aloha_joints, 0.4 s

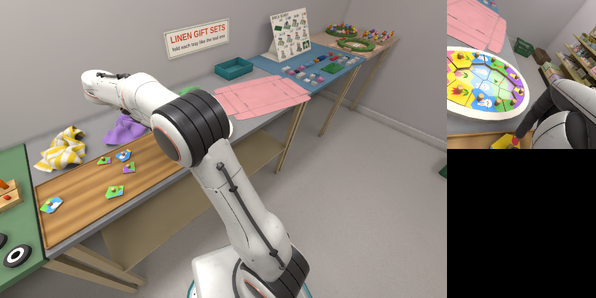R joints -30 31 75 -75 127 90, 590 163 58, 0 -6 -100, -23 -97 6, 6, tips 21 47 176, 22 87 178, 9 61 106, -14 57 94, -30 55 84. Torso joints 357. Base. Camera 17 133 583, 64 -21 -74, -31 -95 0
[-0.524, 0.547, 1.308, -1.302, 2.224, 1.563, 0.04, 0.021, 0.047, 0.176, 0.022, 0.087, 0.178, 0.009, 0.061, 0.106, -0.014, 0.057, 0.094, -0.030, 0.055, 0.084, 0.357, 0.000, 0.000, 0.000]

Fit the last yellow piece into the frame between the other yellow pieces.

[-0.524, 0.554, 1.309, -1.294, 2.217, 1.568, 0.04, 0.021, 0.047, 0.176, 0.022, 0.087, 0.178, 0.009, 0.061, 0.106, -0.014, 0.057, 0.094, -0.031, 0.056, 0.084, 0.357, 0.000, 0.000, 0.000]
